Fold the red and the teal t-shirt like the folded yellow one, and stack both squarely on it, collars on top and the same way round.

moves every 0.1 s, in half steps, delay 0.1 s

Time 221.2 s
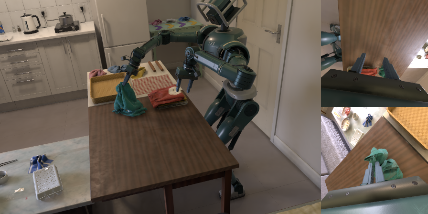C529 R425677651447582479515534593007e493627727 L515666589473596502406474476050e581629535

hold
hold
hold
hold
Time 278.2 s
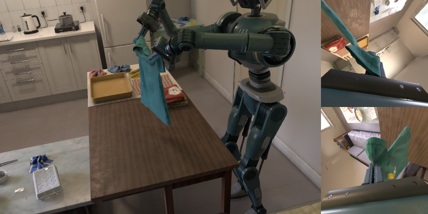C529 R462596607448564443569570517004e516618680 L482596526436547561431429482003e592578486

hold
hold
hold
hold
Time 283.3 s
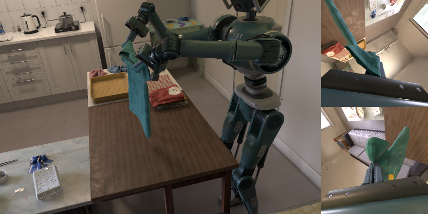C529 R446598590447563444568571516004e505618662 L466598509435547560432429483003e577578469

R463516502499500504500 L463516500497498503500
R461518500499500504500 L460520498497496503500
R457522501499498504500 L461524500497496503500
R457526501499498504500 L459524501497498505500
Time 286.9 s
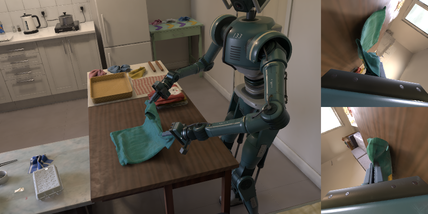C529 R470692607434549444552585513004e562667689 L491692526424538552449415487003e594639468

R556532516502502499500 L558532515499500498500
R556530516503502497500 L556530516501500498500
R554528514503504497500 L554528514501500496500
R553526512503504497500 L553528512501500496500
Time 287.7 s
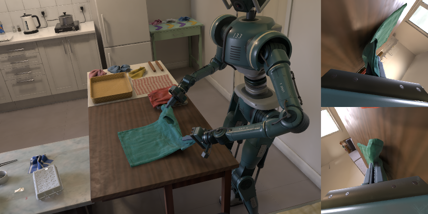C529 R494704613434554448556582514004e585667692 L515704532426542553444418486003e612645470

R541520512505502495500e538494502 L542520509502500493500
R538518510504502493500e534494501 L540518510502500493500
R536516509504502493500 L536516509500500494500
R534516509503502495500 L534516509500500494500
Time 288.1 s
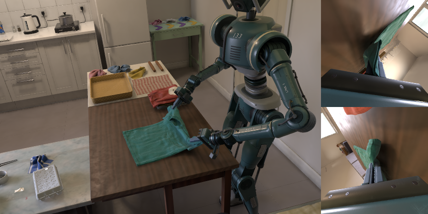C529 R501707615436558450560579516004e592665692 L522707534428544553441421485003e617645471

R531514508503502495500 L531514508502500493500
R527512507503502495500 L529512507
R518508503 L518506503
L506502500499500498500
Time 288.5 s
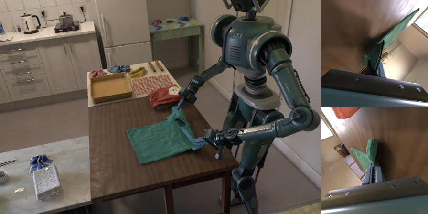C529 R507710616437561452562577516004e597664692 L528710535429546554438423484003e621645472

hold
hold
hold
hold
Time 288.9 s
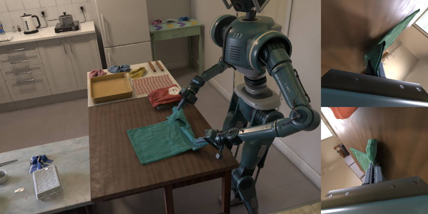C529 R507710616437561452562577516004e597664692 L527710535429546554438423484003e620645471

hold
hold
hold
hold
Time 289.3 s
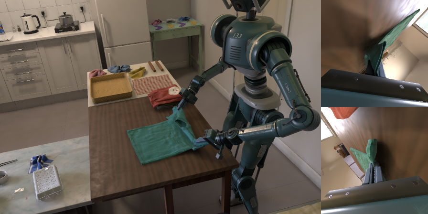C529 R507710616437561452562577516004e597664692 L527710535429546554438423484003e620645471

hold
hold
hold
hold
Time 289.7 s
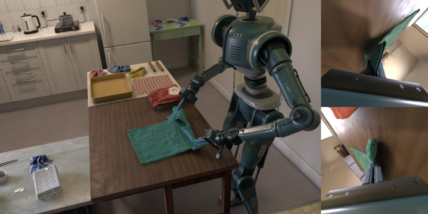C529 R507710616437561452562577516004e597664692 L528710535429546554438423484003e620645471

hold
hold
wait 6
R498494501498498501500 L498496501503504503500
R498488499495494504500 L496490499504510507500
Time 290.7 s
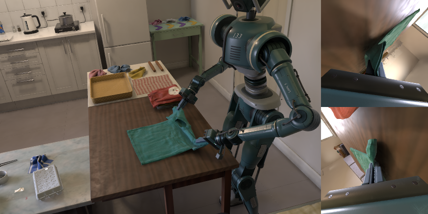C529 R507710616437561452562577516004e596664693 L527709535430546554438423484003e621645471

R496484499493492506500 L494486500505512509500
R496484499492492508500 L494482500507514511500
R495482497490490509500 L493480498508516512500
R495480497490488509500 L493480498508518514500
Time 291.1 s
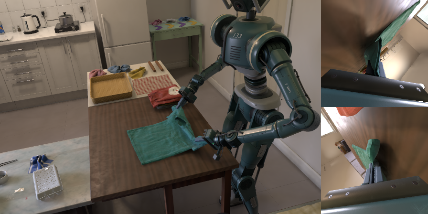C529 R506706616437555445558580515004e593661698 L526706535432538562442420486003e621646472

R494478500489488511500 L492480500511518516500
R492478500489488511500 L490478501511520516500
R493478498489486511500 L489478499511522516500
R493480496487486512500 L491480498511522518500
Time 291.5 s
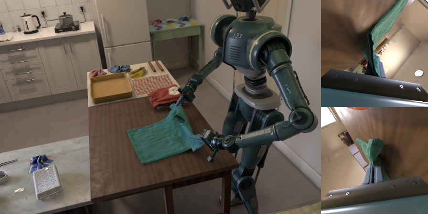C529 R504701616439544434549586513004e587655705 L524701535439524576451414488003e619649474

R493482498487486512500 L491482498509524518500
R495482497489484513500 L489482499505524519500
R495482497492484515500 L489484499503524520500
R493484498492486515500 L492484500503524518500
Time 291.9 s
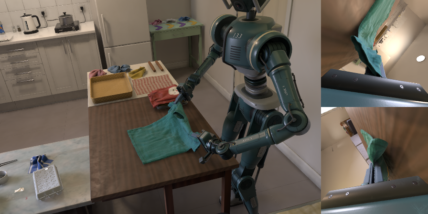C529 R503697615443533424539591511004e578649710 L522697534451512586462408492003e613653476

R496486499491486513500 L492486500503524518500
R496486499491486513500 L492486500505522517500
R496488499493486512500 L492488500504522515500
R497490497493488512500 L494490500502520514500
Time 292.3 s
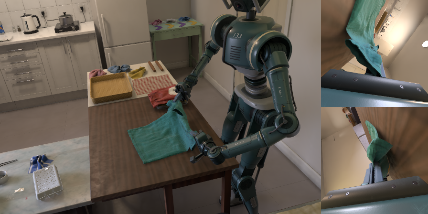C529 R502695615448524418530595508004e571645712 L520695534463505593471404494003e605656478

R497492497492490510500 L494492500502518514500
R498494499494490510500 L496494499503516512500
R498494499496492507500 L496496499503514510500
R498496501495494505500 L496496501503510510500
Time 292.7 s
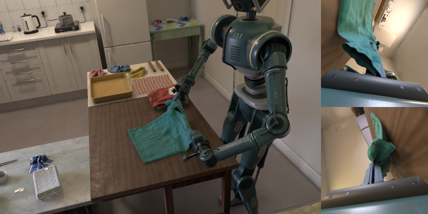C529 R502693614453516413523597506004e567645712 L519693534475501597480402496003e598657481

R500498500497496505500 L498498501500506506500
hold
L500500500500500500500
hold
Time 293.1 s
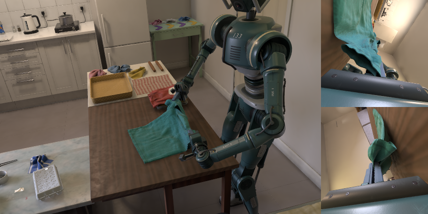C529 R501693614455514412520598505004e567645711 L519693534479500598483401496003e597658481

hold
hold
hold
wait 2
R503500497499504502500 L501500502498502507500
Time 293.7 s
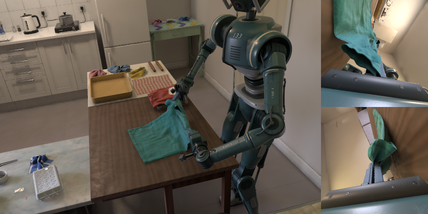C529 R502693614455514412520598505004e567645711 L519693534479499598483402496003e597658481

R505502495500508506500 L502502506497506513500
R506502492498510509500 L502504508495510520500
R509504493499514511500 L503504510494510524500
R511504493499516513500 L503502510495512526500
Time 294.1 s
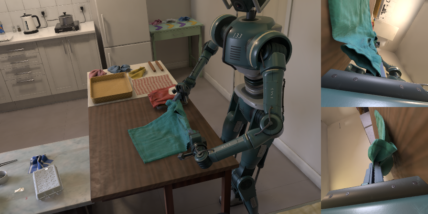C529 R503693613449511414516599503004e574650709 L519693536484500599494400499003e594659483

R511504493499514513500 L503504510494512524500
R507504494499512511500 L503504510495510520500
R505504495500510506500 L502502508497508518500
R503502497
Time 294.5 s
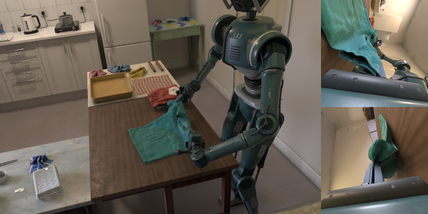C529 R505694611440506421508600502004e584656704 L520694538492502600512401503003e591659484

R502500499501502502500
hold
L500500500
hold
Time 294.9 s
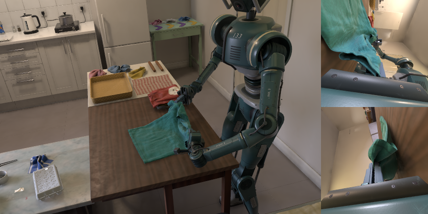C529 R505694611439506421507600502004e585657703 L520694538493502600513401503003e591659484

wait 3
R501502502501500496500 L501502498501496496500
R501506504502502493500 L503506497502494491500
R502510506503504489500 L505508495503492487500
R502514508503504487500 L505508495503490482500
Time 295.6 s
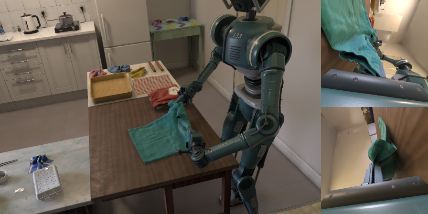C529 R505695612438510422512599503004e585656704 L520695537489501599507400502003e593659484

R502514508505504486500 L507510494503488481500
R502516508506504484500 L507512494504486478500
R503518510505506482500 L508512492504486476500
R505518509505506482500 L509514493503486474500
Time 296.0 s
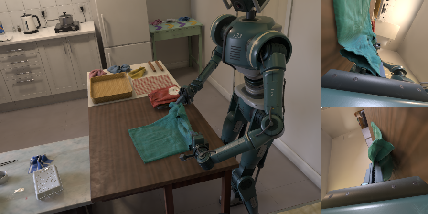C529 R505699614437520425524597506004e586655705 L522697536479501598491400499003e598659482

R504518507507506481500 L509514493505484474500
R504520507507506479500 L509514495505482474500
R505522509506506478500 L510514497503482472500
R507522509508506477500 L510514497501482473500
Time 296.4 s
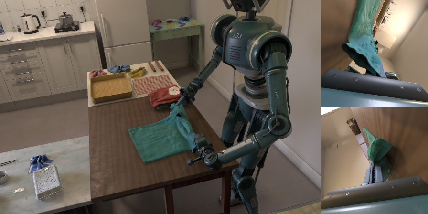C529 R506703616438533429538592509004e588655705 L524700535468503595472404494003e605658481

R506520507511506478500 L508514498499482473500
R505520505511506478500e511508493 L508512498498484476500
R507520504509506479500e508508492 L508512500498484478500
R509518504507504479500e506508492 L508512500498484478500
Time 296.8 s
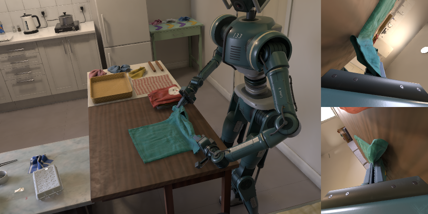C529 R508708617441548435553584513004e589656704 L525703535458511590456411490003e611656478

R507516504508504483500e502506493 L506510498499486480500
R507516502506504484500e500506494 L506510498497488482500
R507514502505504486500 L504508501498490486500
R504510501505502488500 L504506501499492488500
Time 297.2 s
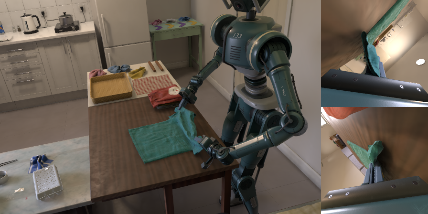C529 R509711618446557439563576515004e590657702 L527705535451518585445417487003e614653476

hold
R500502500 L501500498499498498500
hold
L500500500
